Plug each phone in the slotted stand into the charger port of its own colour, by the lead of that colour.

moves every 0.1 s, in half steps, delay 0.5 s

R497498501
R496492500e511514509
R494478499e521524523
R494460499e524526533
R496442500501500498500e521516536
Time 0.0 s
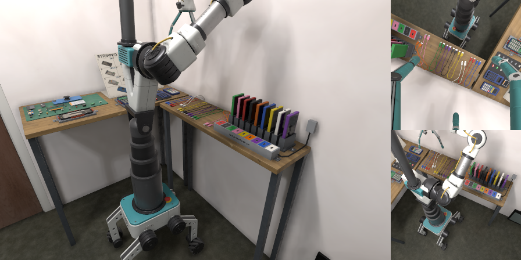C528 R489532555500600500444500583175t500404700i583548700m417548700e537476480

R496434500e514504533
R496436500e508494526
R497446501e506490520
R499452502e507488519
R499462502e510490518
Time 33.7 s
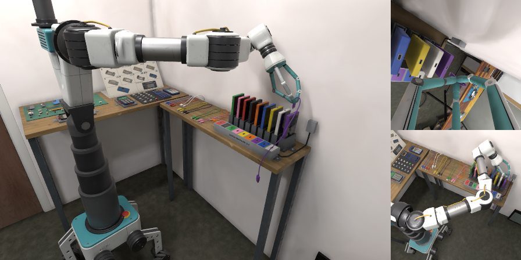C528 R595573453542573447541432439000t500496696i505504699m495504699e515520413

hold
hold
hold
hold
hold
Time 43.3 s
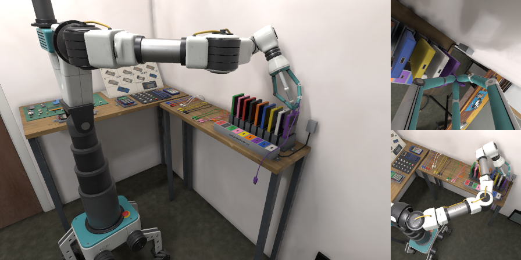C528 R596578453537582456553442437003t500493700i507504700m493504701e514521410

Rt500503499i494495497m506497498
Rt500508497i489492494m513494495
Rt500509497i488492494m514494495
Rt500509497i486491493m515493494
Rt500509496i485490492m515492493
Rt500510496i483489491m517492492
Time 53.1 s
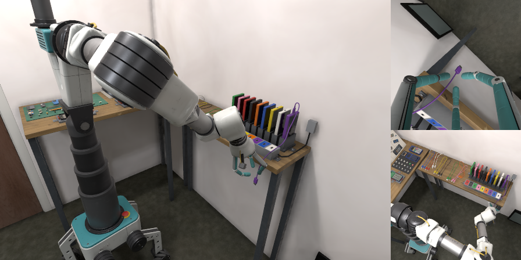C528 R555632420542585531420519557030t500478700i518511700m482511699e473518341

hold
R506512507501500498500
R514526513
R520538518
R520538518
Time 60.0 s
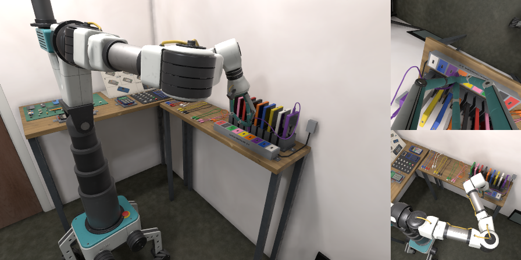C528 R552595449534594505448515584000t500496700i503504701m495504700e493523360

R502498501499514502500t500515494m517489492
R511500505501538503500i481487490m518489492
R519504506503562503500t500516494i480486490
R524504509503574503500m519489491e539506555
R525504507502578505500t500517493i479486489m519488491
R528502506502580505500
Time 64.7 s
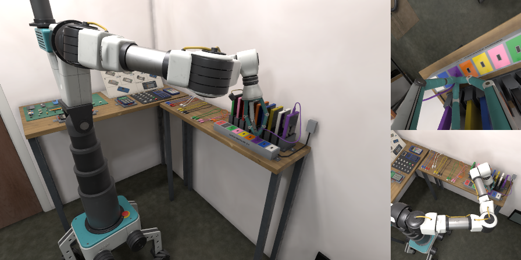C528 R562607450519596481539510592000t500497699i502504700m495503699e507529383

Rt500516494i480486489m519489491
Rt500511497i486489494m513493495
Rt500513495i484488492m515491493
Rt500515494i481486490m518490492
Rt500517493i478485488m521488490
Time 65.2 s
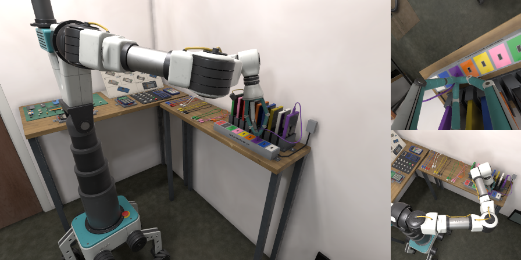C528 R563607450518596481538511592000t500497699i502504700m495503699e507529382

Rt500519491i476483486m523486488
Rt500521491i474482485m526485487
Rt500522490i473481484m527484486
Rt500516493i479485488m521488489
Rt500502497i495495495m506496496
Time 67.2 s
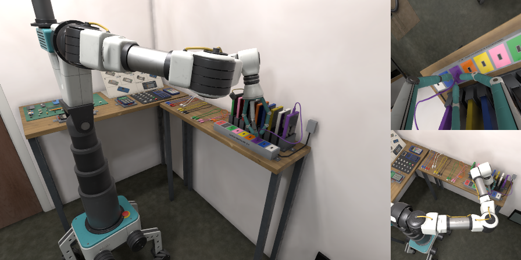C528 R562604450518596481538511592021t500483699i514508699m485508699e507528382

R359456548521510527500
R374480592512508523500e518494532
R394498627503508517500
R407508647497506512500
R413512654494506508500
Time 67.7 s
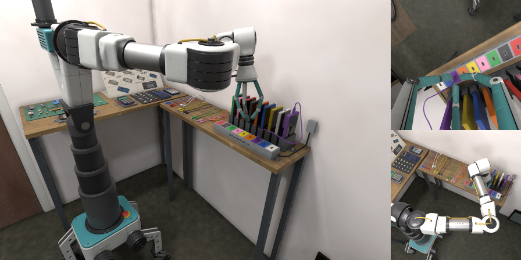C528 R546587452509599491540505591021t500483699i514508699m485508699e502522373

R416514655494506508500
R416516655495506506500
R417516653495506506500e522510655
R415516653495506506500e511508654
R417516653495506506500e500506660
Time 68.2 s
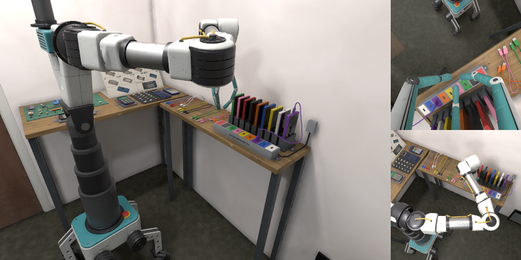C528 R522584474496600497545505589021t500483699i514508699m485508699e510522390

R417516653495506506500
R417516653495506506500
R417516653495506506500
R421520653497506507500
R430526648496506505500
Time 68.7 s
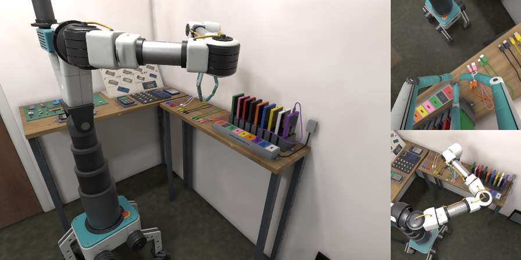C528 R505588506491599492549512587021t500483699i514508699m485508699e515524424

R448538633495504502500e435512638
R468550617494502499500e430512624
R489560602493500497500
R502568591494500495500
R509568581494500495500
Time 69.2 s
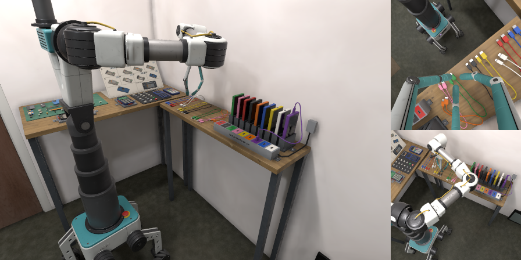C528 R488592538485598488551519584021t500483699i514508699m485508699e507527459

R510562570494500495500
R507542547
hold
hold
hold
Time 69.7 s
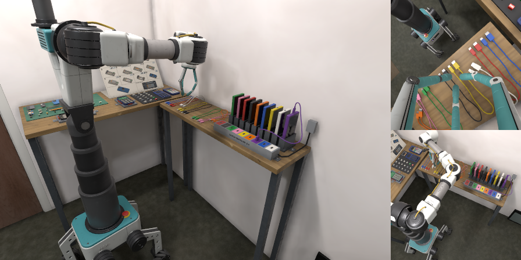C528 R484604561485597482552524582021t500483699i514508699m485508699e491531484

hold
hold
R494514504501498498500t500505500i497498500m504498500
R491528509
R487542514t500505500i497498500m504498500
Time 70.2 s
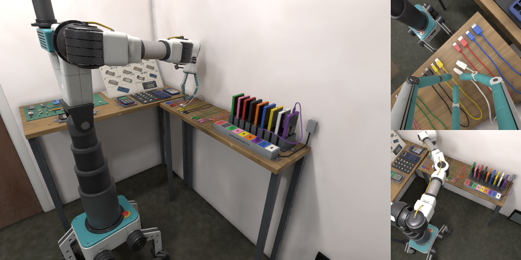C528 R486611569486597479553525581021t500483699i514508699m485508699e482533492

R489542515501498498500t500501500i499500500m501499500
R491536511t500506498i493496497m508495497
R494528504t500501500i499500500m501499500
R496522500t500504499i496498499m505497499
R496514498t500510496i488493495m512493495
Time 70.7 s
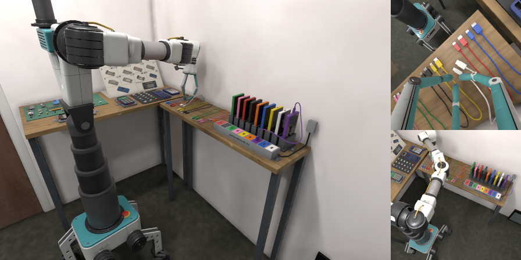C528 R485614569487597480552524582013t500488699i512507699m489507699e480535493

R496508498t500498501i501500501m498501501
R495502496500502500500
R487502485499508502500t500495502
R478504475497514501500t500495502i502501501e529504474
R471504467497520501500t500495502
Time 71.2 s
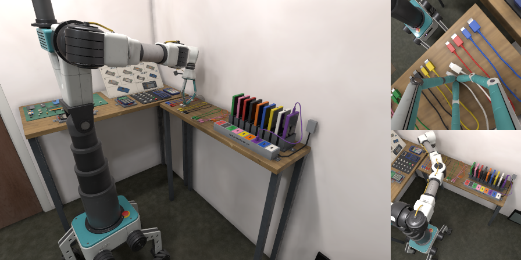C528 R484621571487597480552524582002t500493698i507504698m494503698e477538495

R468504464497522503500t500496502
R466504463497522503500
R464504464497522503500
R464504464497522503500
R463504466496522505500
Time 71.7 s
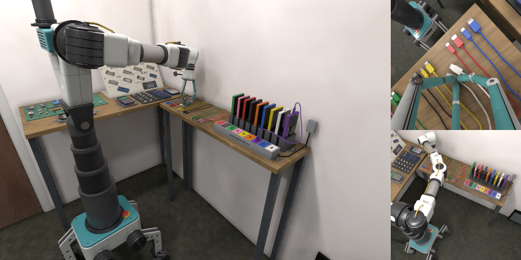C528 R483621569486597480555524580008t500490699i509505699m491506699e481538492

R461504465496520505500
R460504467496518505500i499500500m501498500
R459504468497516503500m501497500
R460504471497516503500t500499500
R471504478
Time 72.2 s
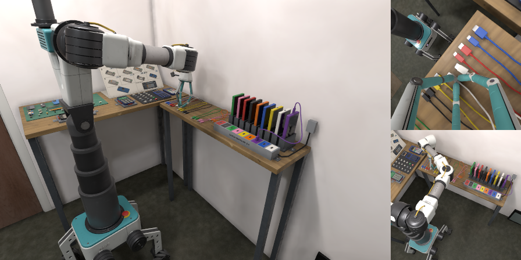C528 R476621562482596481567526570010t500489700i510506699m490507700e489540484

R482502487498506504500t500501499i499499500
Rt500501500e503496499
R495502498t500502500
hold
Rm501499499
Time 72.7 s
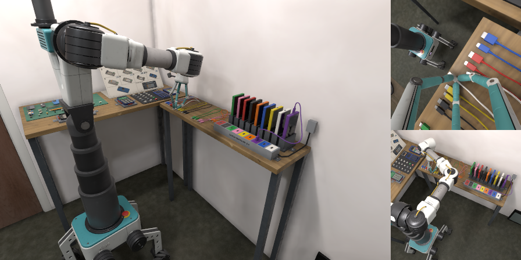C528 R469621557477596481574529560010t500487700i510506700m490506700e493543478

Ri499500500
R496498498500502500500
R496490498500504500500t500502500i499501500
R499486497500512500500m501500500
R501484498500522500500
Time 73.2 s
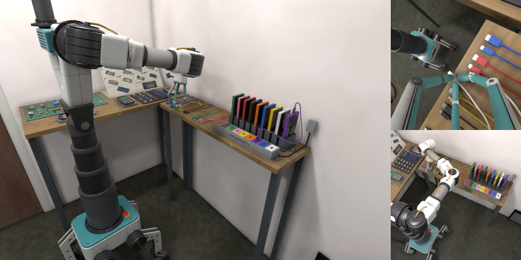C528 R468621556476595481575531559009t500488700i509505700m490505699e493542478

R503488497498532499500t500499500i501500500
R505492498498538499500
R503494497500534500500m500501501
hold
Rm500501500
hold
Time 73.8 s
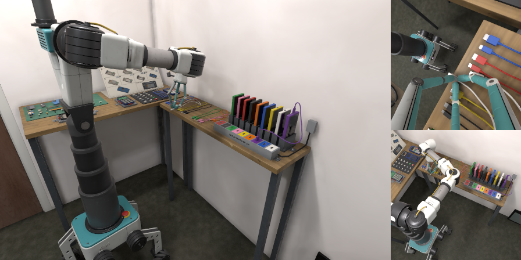C528 R468620555474595483579531553007t500490700i509506700m491504699e495541476

hold
R498498504500486500500
R499498506500470500500
R500498509501456498500
R498500510501454498500
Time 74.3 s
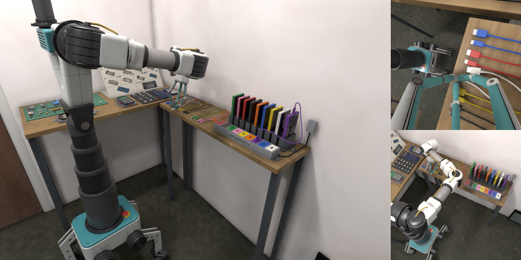C528 R469619555472595488587531538009t500489700i509506700m491506700e497542472

R498506505499466497500
R497512503
R499514502500494500500
R498512499
R492506494
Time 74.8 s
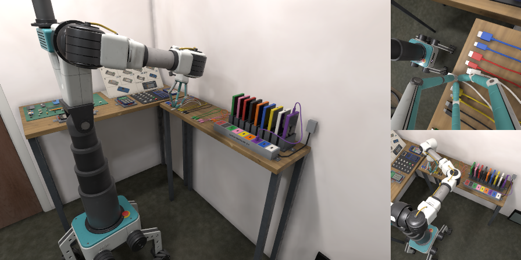C528 R469619556475595483578531555009t500489700i509506700m491506699e494541477

R485502489
R479502484
R477502483501500498500
R481502485507500490500i500499500m499499500e516498479
R483502488513500482500e521494472
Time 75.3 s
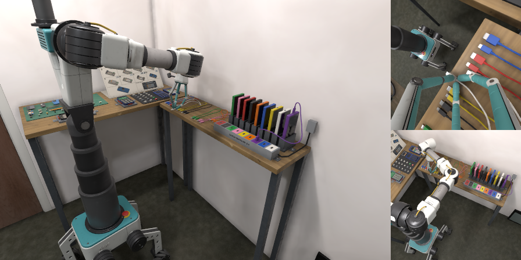C528 R469621556476595481573531561008t500490700i509506700m491506699e492542479

R485502489518500475500m499499500e524490471
R484502491521500474500e524496467
R486502492521500472500t500501499
R486502492521502472500
R488500492521502472500
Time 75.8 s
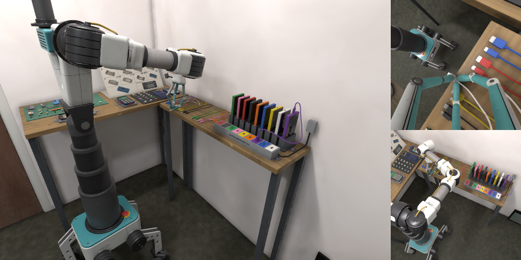C528 R467621554481597484574525562009t500489700i509505699m491506699e495542475

R488500492521500474500
R489498495515500481500t500505498i493496497m506496498
Rt500507498i490495496m509495497
hold
hold
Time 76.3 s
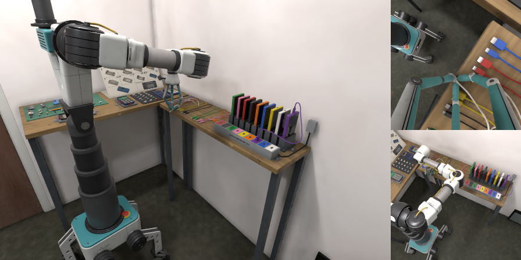C528 R466622553500600499577501564010t500488699i509505700m490506699e499541469

Ri494496498
hold
hold
Rt500505498m507497497
hold
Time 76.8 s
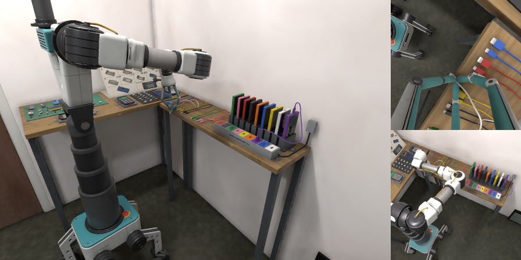C528 R465622553508600505577490563003t500491698i505504698m493504699e500542468

hold
Rt500505499
hold
hold
hold
hold
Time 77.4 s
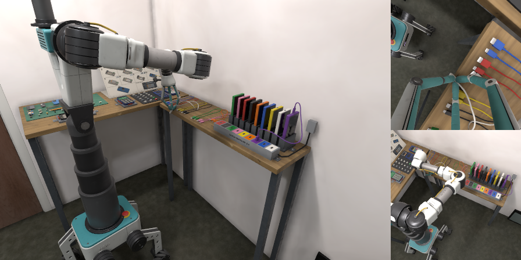C528 R465622553508600505577490563002t500491698i504503698m493503699e500541468

R494494495
R485484489
R477468483i494496498
R470454480t500506498i493495497m509495497
R468440479t500507498i491494497m510495496
R468432479t500508497i490493495m511494495e507466499
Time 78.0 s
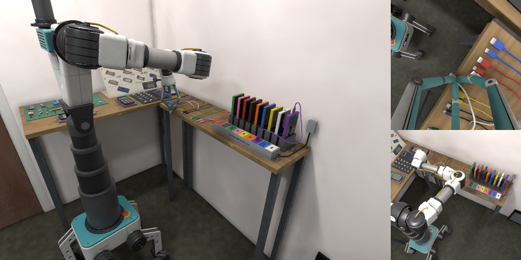C528 R465621553508600505577490563002t500492698i505503698m493503699e500541467

R475442482t500509497i488492495m513493495e508468497
Rt500510497i487492494m514492494
R494486495t500511496i485491493m516491493
Rt500512495i484490492m517491492
hold
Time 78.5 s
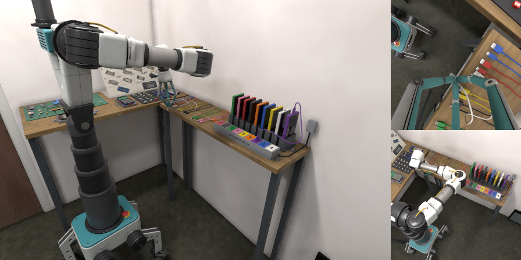C528 R460612549509599506577490563001t500493698i504503698m494503699e501538467

hold
hold
R501462503500502500500
R504424506501504498500
R508374510503508499500
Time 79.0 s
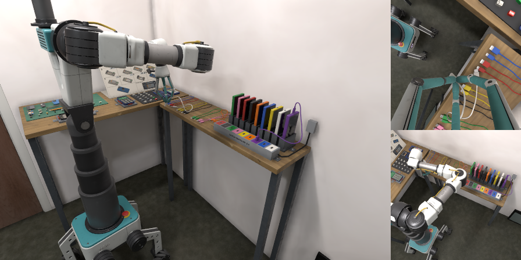C528 R459608548508600505577490563000t500495697i505504699m494504699e502535467

R510344511503510499500
R514320513503510499500t500511496i483489491m518489491e501400507
R515312511501510498500t500512496i482488491m519489491e495370506
R515308511501510498500e488354501
R514306513501512498500e478338495
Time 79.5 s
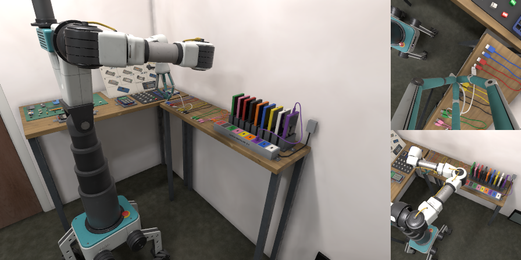C528 R460598548509599506578489562000t500495697i505504699m494504699e502530467

R513308510501512498500e470342489
R513314501502512496500e464346477
R507350466e482384452
R504396425503506499500e502408419
R503454387e524440390
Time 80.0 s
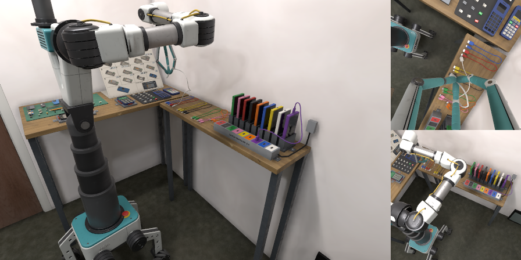C528 R464560551510599507582488555000t500495697i504504699m494504699e501504468

R508494367500504500500e537470376
R523524359497510501500e545502371
R542536359497520503500t500513495i481488490m520488490e548524366
R568542366495528506500t500515494i478486488m523487488e544536360
R584546369497534507500t500516493i477485487m524486487
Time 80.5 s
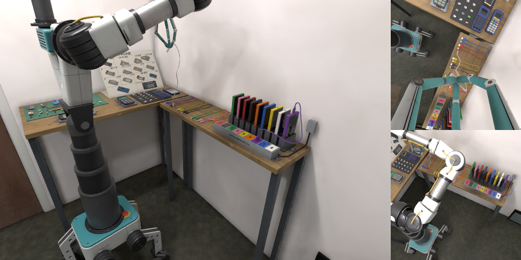C528 R466532542512599508585486550000t500495697i504504699m494504699e498479457

R594548371497536507500
R598550371495536506500
R600550372495536506500
R601550370495536506500
R602548373495538506500
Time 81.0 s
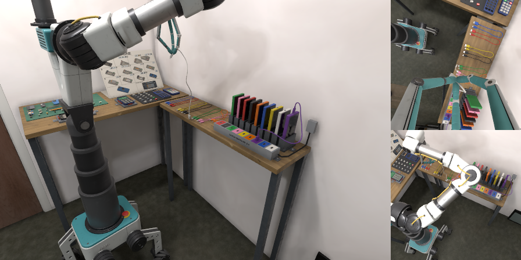C528 R476539513510599505592489538000t500495697i504504699m494504699e507482428

R603548371495536506500e475560361
R602548373495536506500
R602548373495536506500
R600548372496536505500
R601548370496538505500
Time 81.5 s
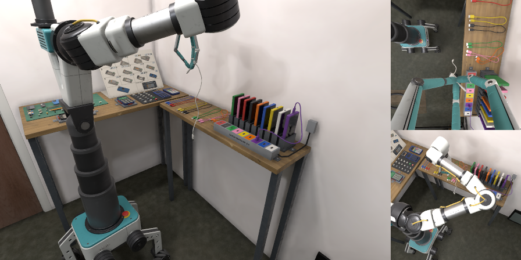C528 R498550486505600501599495513000t500496696i505504699m494504699e509496397

R601548370496538505500
R604548374496538505500
R610542394494538499500
R617534421491540491500
R616520467485540475500e512496521
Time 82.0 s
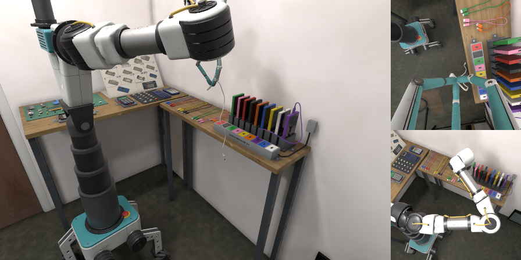C528 R519561459500600498599500486000t500496696i505504699m494504699e502508373

R614508506478540461500
R608498538475538453500
R607494555473538453500
R606494561475536453500
R605496563475536453500
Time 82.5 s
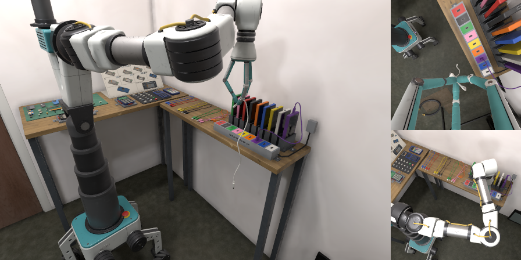C528 R543570438500600493591498459000t500497696i505504699m494504699e497514365

R600500565475532453500e543490623
R592502568473528457500
R584504571472522461500
R576508570474518466500
R557520554478512475500
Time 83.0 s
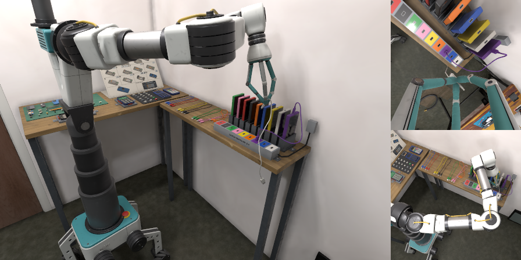C528 R568569446525593472571463440000t500497696i505504699m494504699e508510385

R536528536486508483500
R516524518492504490500
hold
R499502502
hold
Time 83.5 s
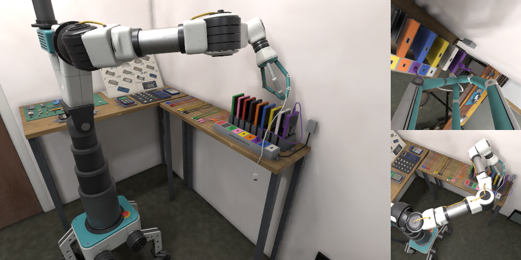C528 R587571458540577450547436440000t500497696i505504699m494504699e514510413

hold
hold
hold
hold
hold
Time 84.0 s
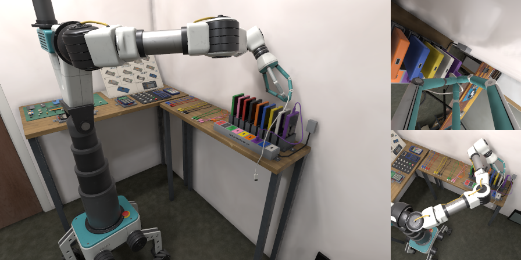C528 R590574460542573446543432441000t500497696i505504699m494504699e515512418

hold
R496502500503496503500
R496508498504492506500
R496512498504492506500
R496512498
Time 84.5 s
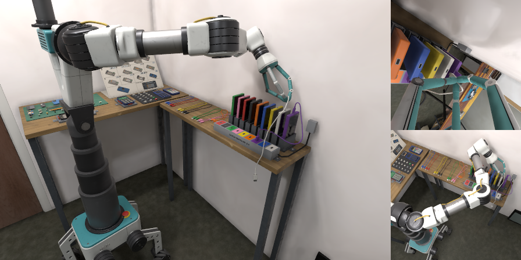C528 R590574460542573447544432441000t500497696i505504699m494504699e515513418

R497510501
R497508501
hold
R496502500
hold
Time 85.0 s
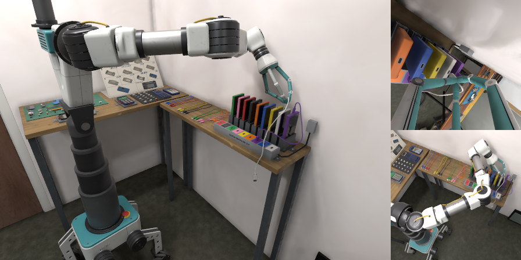C528 R590576460542575450548434442000t500497696i505504699m494504699e515513416

hold
hold
R496506500
R495510502
R494512504
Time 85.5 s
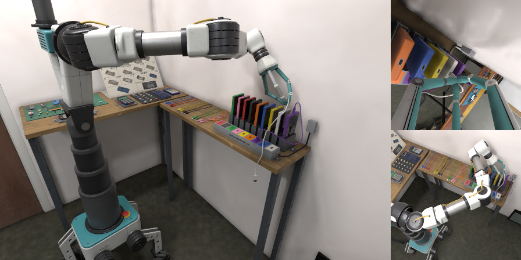C528 R590577460542575450548434442000t500497696i505505699m494504699e515514416

R494514504
R494518504
R495518502
R495516502
R496514500501500503500
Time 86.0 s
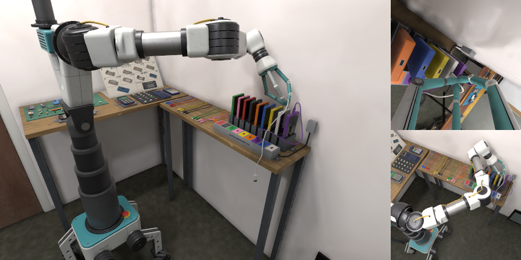C528 R589578461542575450548434442000t500498695i505505699m494505699e515514416

Rt500511496e501502503
hold
Ri476482487
hold
hold
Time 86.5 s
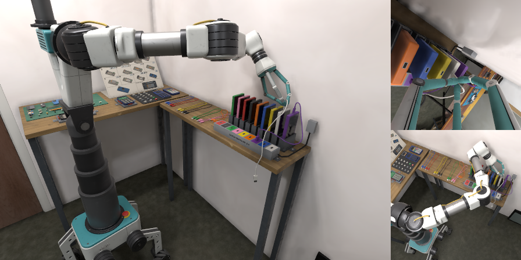C528 R589579461543575449547434442000t500500695i505507699m494507699e515515417

R497504497
R500498496
R501494492
R501490492
R501490494
R499490497
hold
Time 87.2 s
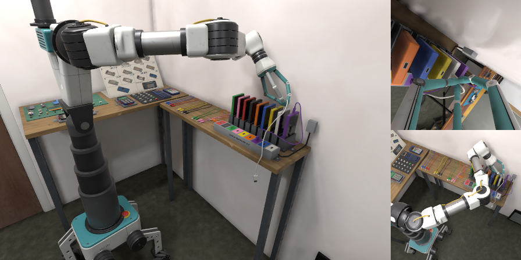C528 R589579461542575450548434442000t500500695i505507699m494507699e515514417

R496492500
hold
hold
hold
hold
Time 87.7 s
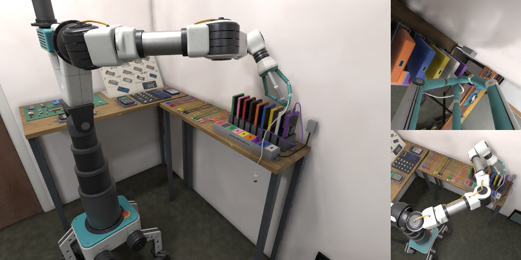C528 R590578460542576450548435442000t500498695i505505699m494505699e515514416

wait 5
Rt500509497i480486489m520486489
Rt500499501i492493495m508493495
Rt500488503i506501499m495501499
Rt500486504i509504501m492504501
Rt500486503i510506501m491506501
Rt500494501i506504501
Rt500499500i502501500m498501500
